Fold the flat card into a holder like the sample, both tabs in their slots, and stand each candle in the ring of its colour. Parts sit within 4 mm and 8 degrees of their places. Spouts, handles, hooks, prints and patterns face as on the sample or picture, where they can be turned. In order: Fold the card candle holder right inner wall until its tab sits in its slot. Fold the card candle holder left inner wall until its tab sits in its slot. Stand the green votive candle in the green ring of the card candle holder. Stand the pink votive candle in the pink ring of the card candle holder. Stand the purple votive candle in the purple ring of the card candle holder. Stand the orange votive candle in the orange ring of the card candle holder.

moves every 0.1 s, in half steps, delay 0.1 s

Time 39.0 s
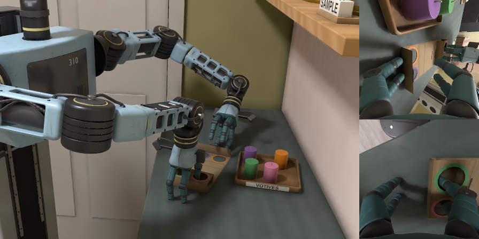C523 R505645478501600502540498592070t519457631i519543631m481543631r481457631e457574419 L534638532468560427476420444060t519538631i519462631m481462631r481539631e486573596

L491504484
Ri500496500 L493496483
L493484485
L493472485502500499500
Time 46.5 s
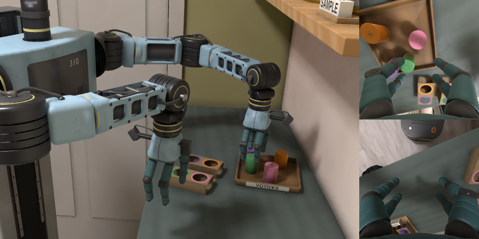C523 R494620440501600502541498591074t519455631i519545631m481544631r481456631e438561386 L554628499500600500458500409054t519535631i519465631m481465631r481536631e511572563

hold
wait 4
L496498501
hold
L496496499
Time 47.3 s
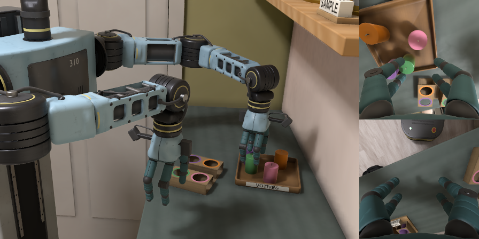C523 R494620440501600502541498591074t519455631i519545631m481544631r481456631e438561386 L554628499500600500458500409054t519535631i519465631m481465631r481536631e511572563

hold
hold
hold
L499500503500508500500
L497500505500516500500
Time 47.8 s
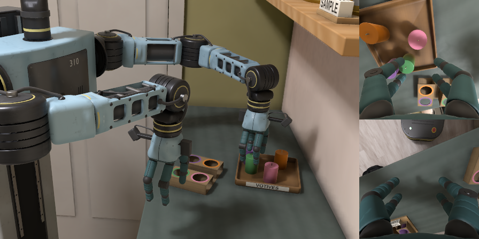C523 R494620440501600502541498591074t519455631i519545631m481544631r481456631e438561386 L554628499500600500458500409054t519535631i519465631m481465631r481536631e511572563

L498500507500524500500
L498498507500528500500
L500498506500534500500
L501498508500538500500
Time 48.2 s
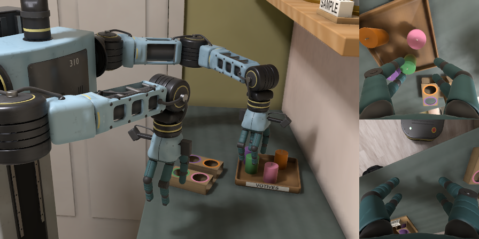C523 R494620440501600502541498591074t519455631i519545631m481544631r481456631e438561386 L554628500500600500446500416054t519535631i519465631m481465631r481536631e510572564

L501498510500540500500
L499498511500542500500
L499498511500544500500
L499498511500546500500
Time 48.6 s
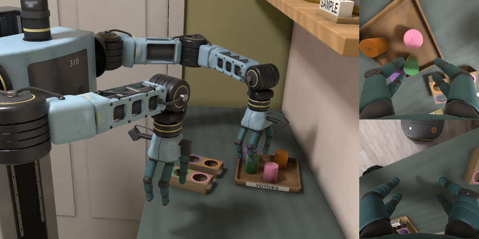C523 R494620440501600502541498591074t519455631i519545631m481544631r481456631e438561386 L554628502500600500428500431054t519535631i519465631m481465631r481536631e510572565

L501498510500546500500
L501498510500546500500
L501498510500544500500
L499498511500542500500
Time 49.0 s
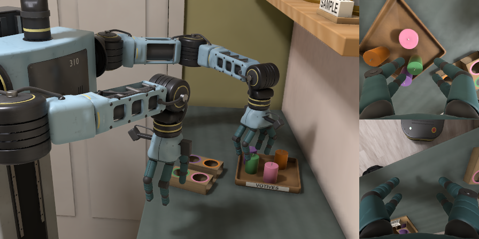C523 R494620440501600502541498591074t519455631i519545631m481544631r481456631e438561386 L555628504500600500412500453054t519535631i519465631m481465631r481536631e509572566

L499498511500540500500
L499498511500538500500
L501498508499534498500
L500498506499530498500
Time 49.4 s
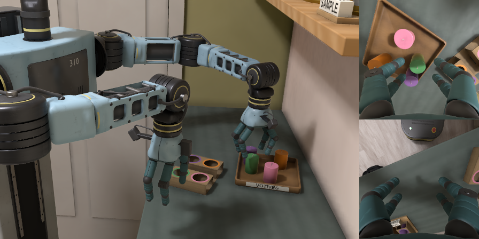C523 R494620440501600502541498591074t519455631i519545631m481544631r481456631e438561386 L555628506500600500403500475054t519535631i519465631m481465631r481536631e509572567

L499498504500524500500
L499498503500520500500
L499498503
hold
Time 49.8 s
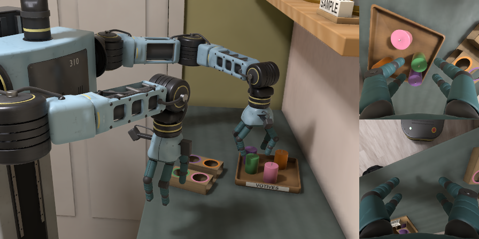C523 R494620440501600501541498591074t519455631i519545631m481544631r481456631e438561386 L556628507500600500401500489054t519535631i519465631m481465631r481536631e509572568

L496498501502502499500
hold
hold
hold
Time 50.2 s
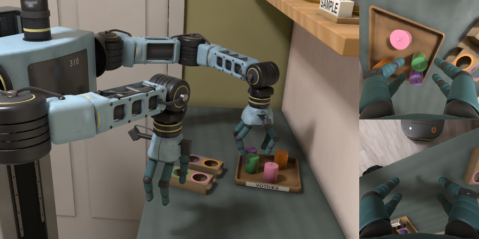C523 R494620440501600501541498591074t519455631i519545631m481544631r481456631e438561386 L556628507500600500400500491054t519535631i519465631m481465631r481536631e509572568

L497518499t500488500i500512500m500512500r500488500e503500495
L496536499
L496542499t500488500i500512500m500512500r500488500
L496536501t500488500i500512500m500512500r500488500
